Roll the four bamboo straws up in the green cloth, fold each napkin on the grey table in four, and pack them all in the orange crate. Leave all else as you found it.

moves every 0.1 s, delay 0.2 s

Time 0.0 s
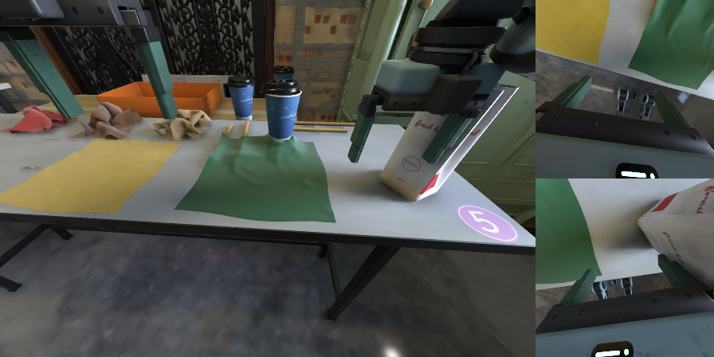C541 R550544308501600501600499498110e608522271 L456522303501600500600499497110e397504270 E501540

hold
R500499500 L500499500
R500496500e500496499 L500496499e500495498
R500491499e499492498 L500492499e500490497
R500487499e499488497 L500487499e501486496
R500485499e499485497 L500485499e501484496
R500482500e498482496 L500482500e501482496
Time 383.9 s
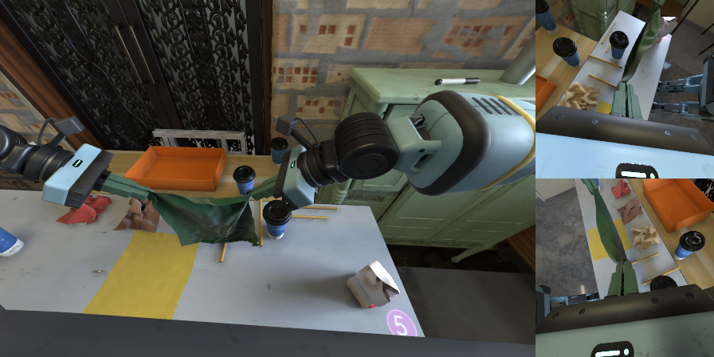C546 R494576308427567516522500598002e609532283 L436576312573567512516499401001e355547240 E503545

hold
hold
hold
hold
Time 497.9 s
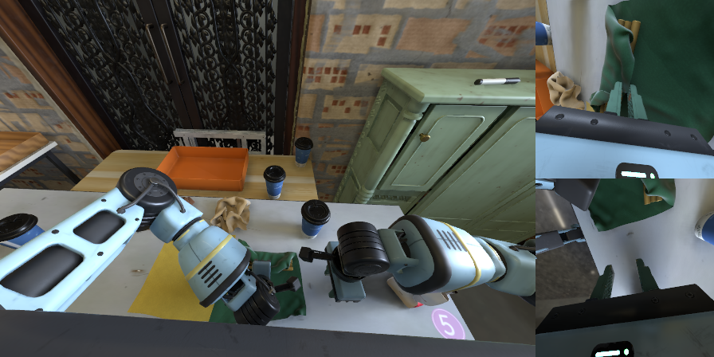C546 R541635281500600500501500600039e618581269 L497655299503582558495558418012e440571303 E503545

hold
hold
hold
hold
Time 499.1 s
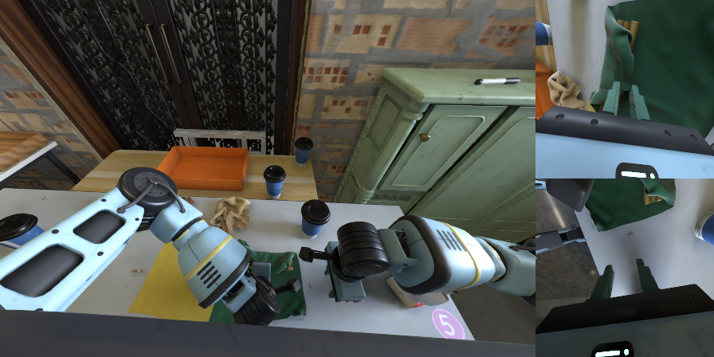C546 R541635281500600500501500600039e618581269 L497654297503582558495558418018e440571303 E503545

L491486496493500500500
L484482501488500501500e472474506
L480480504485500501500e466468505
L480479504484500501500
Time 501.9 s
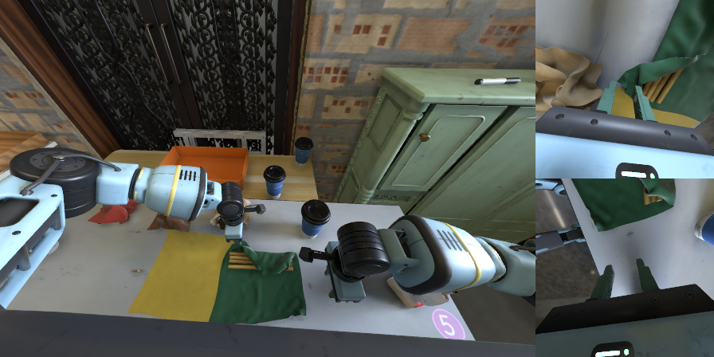C546 R541634281500600500501500600039e618581269 L476652324500600500503500400030e412558302 E503545

L500511500e504504501
L500511500e503506500
L500511499e502507499
L500507499e502504499
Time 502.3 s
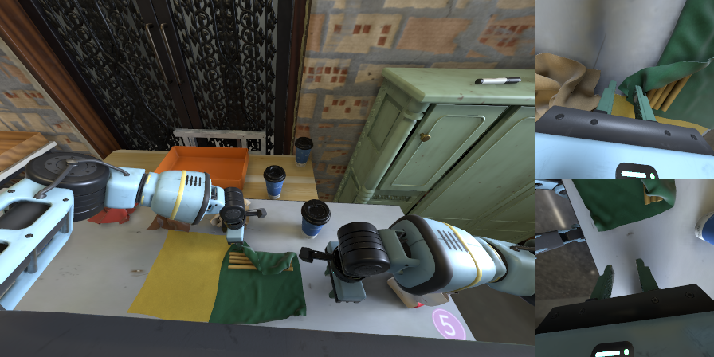C546 R541634280500600500501500600039e618581269 L476657324500600500503500400030e414561302 E503545

hold
hold
hold
hold
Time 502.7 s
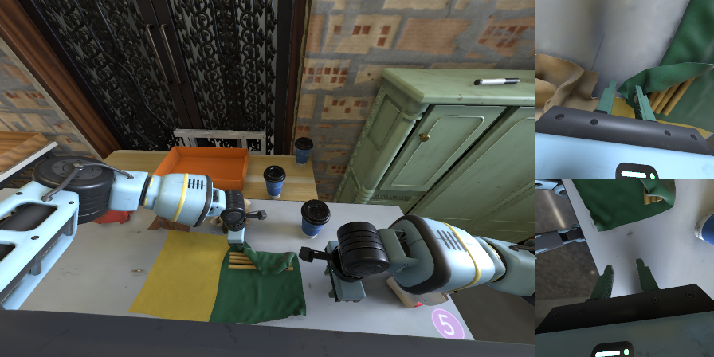C546 R541635281500600500501500600039e618581269 L476659325500600500503500400030e415563302 E503545

L500502499500500500495
L500502498500500500490
L500502497
L499502498500500500495
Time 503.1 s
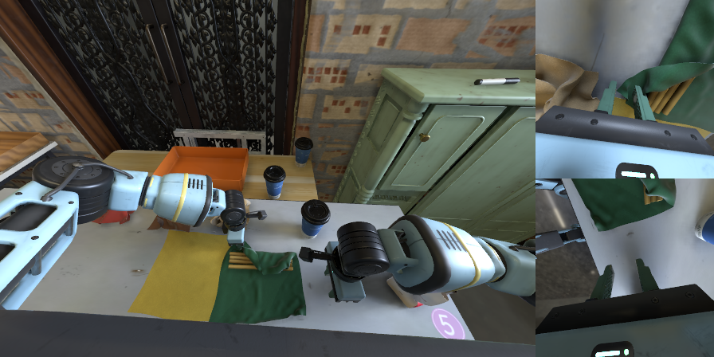C546 R541635281500600500501500600039e618581269 L476659324500600500503500400022e415563302 E503545

L499502497
L499502497500500500496
hold
L500502498500500500497
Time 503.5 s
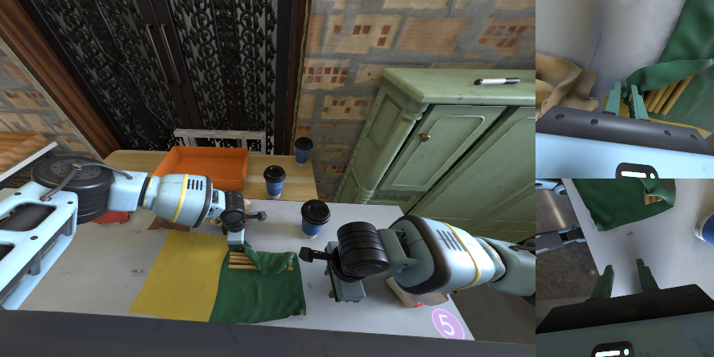C546 R541635281500600500501500600039e618581269 L476659323500600500502500400011e414563302 E503545

L500502497
L499502497500500500497
L499502497
hold
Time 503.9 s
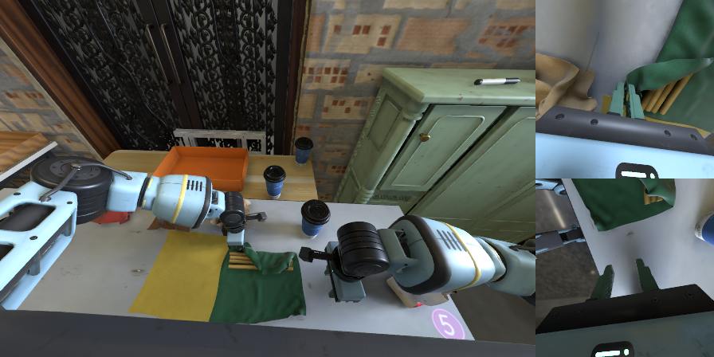C546 R541635281500600500501500600039e618581269 L476659323500600500502500400002e414563302 E503545

L500502497
hold
L499502498
L499501498
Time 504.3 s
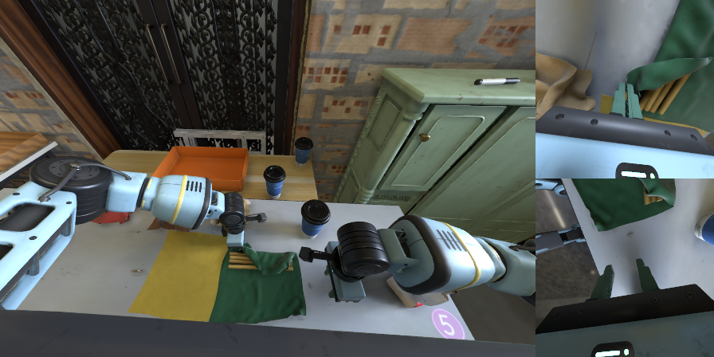C546 R541635281500600500501500600039e618581269 L476659322500600500502500400002e414563302 E503545

L498497499
L497491499
L496487500
L496486500
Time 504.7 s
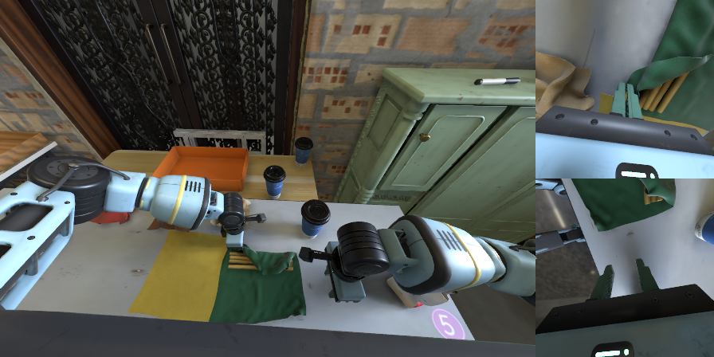C546 R541635281500600500501500600039e618581269 L476658321500600500502500400002e413563302 E503545

L496487498504500500500
L496487495509500500500
L495487493511500499500e489487498
L496487493511500499500
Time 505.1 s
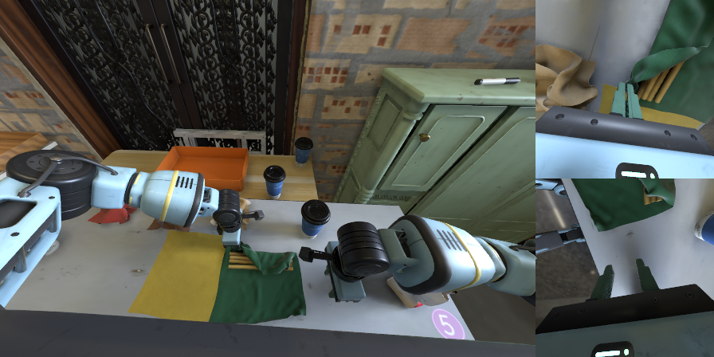C546 R541635281500600500501500600039e618581269 L474653321500600503502503400002e410559301 E503545

L498492496507500499500
hold
hold
hold
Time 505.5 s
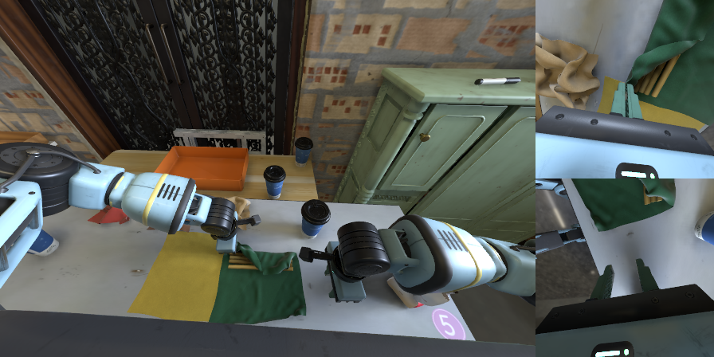C546 R541634281500600500501500600039e618581269 L473648318501598517503517402002e406555300 E503545

L498498494505500500500
L496495487510500500500
L496494484511500500500
L497495484511500499500
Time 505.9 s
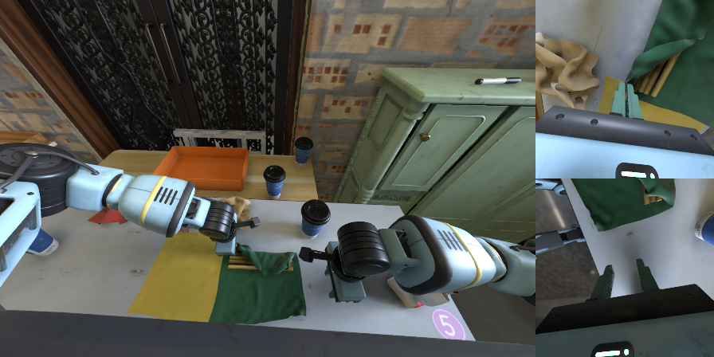C546 R541634280500600500501500600039e618581269 L472647317501597522503522403002e405555300 E503545

L497500484511500499500
L497505483512500499500
L497507483512500499500
L498506483511500499500
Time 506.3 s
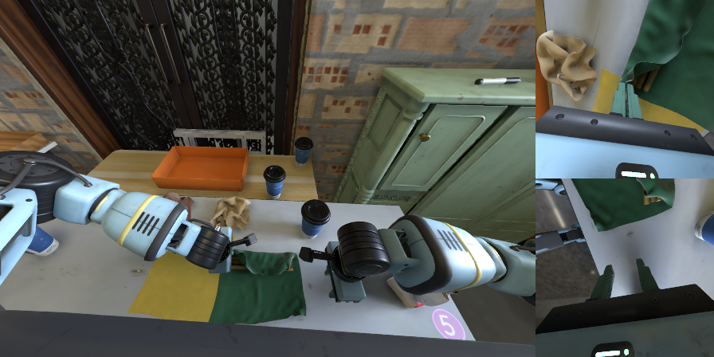C546 R541634281500600500501500600039e618581269 L471646311502593536503536407002e402557298 E503545

L499507487508500500500e500522495
L499508491505500500500e499521494
L499508493504500500500
L499508492504500500500
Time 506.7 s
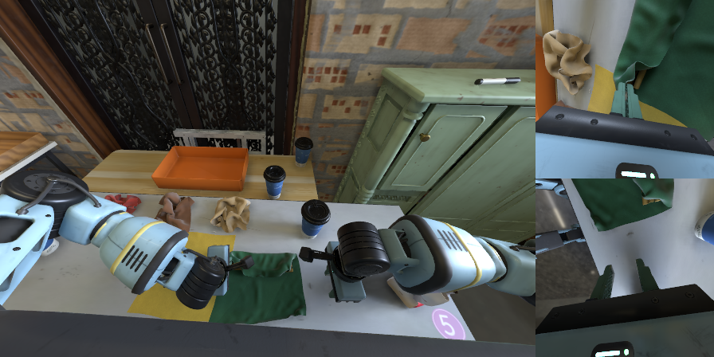C546 R541634281500600500501500600039e618581269 L470649304503586551503551414002e402566297 E503545

L499508492504500500500
L499508493504500499500e498516493
Le497512494
L499501499
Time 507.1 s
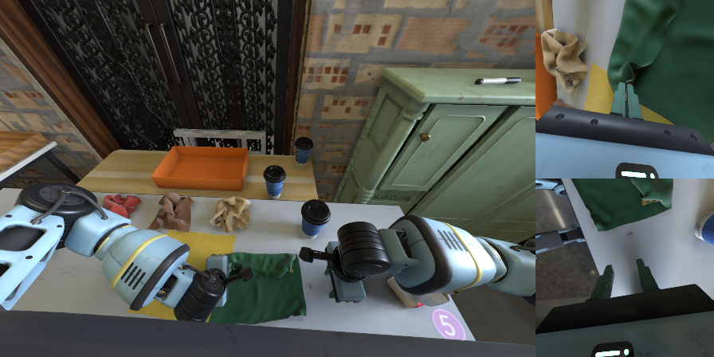C546 R541634280500600500501500600039e618581269 L469653300503583556503556417002e403573295 E503545

hold
hold
hold
hold
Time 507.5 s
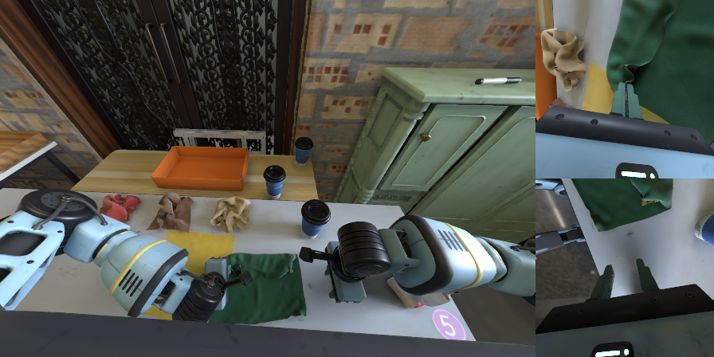C546 R541634280500600500501500600039e618581269 L469653300504582557504557418002e402575294 E503545

hold
hold
hold
hold
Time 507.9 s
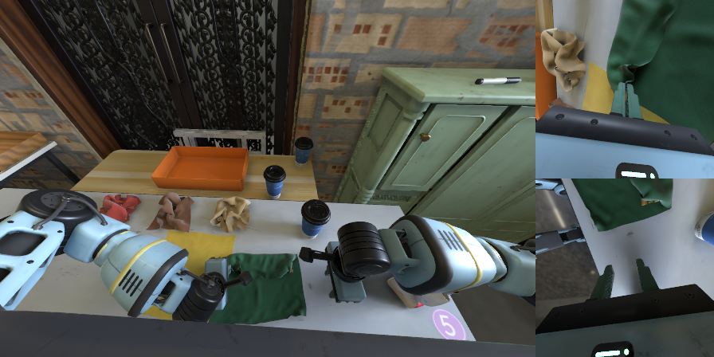C546 R541634280500600500501500600039e618581269 L469653300504582557504557418002e402575294 E503545

hold
hold
hold
hold
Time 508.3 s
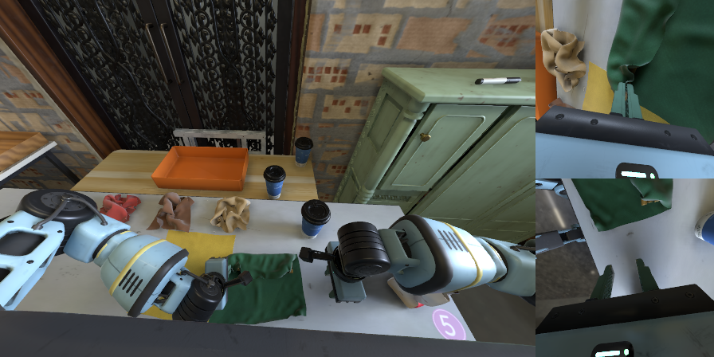C546 R541634280500600500501500600039e618581269 L469653300504582557504557418002e402575294 E503545

hold
hold
hold
hold
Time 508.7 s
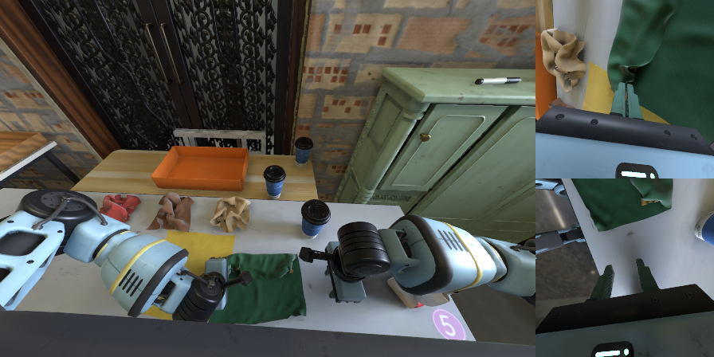C546 R541634280500600500501500600039e618581269 L469653300504582557503557418002e402575294 E503545

hold
hold
L500502499
L500504498
